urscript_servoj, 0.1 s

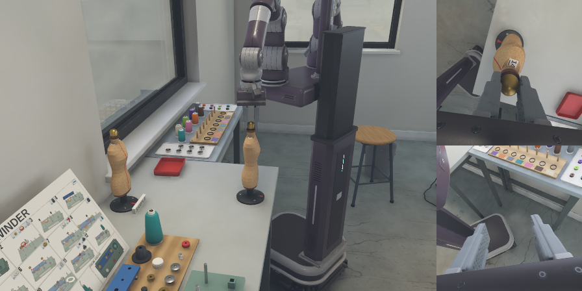R joints 70 -5 70 66 -154 -93 -152, 232 -374 343, 21 73 -65, 96 -28 -2, 60. L joints 117 16 30 89 0 45 -165, -119 545 291, 0 0 -100, 75 66 0, 25. Torso joints 819. Base. Camera -901 1478 756, 65 -64 -41, -71 -70 -3
servoj([1.2210, -0.0957, 1.2197, 1.1548, -2.6814, -1.6174, -2.6607]) # right
rq_move(91) # right
servoj([2.0337, 0.2803, 0.5203, 1.5535, -0.0051, 0.7848, -2.8804]) # left
rq_move(186) # left
set_torso([0.819])
set_base([0.000, 0.000, 0.0000])

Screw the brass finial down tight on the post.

servoj([2.0345, 0.2815, 0.5191, 1.5516, -0.0056, 0.7870, -2.7804]) # left
rq_move(255) # left
set_base([0.000, 0.000, 0.0001])
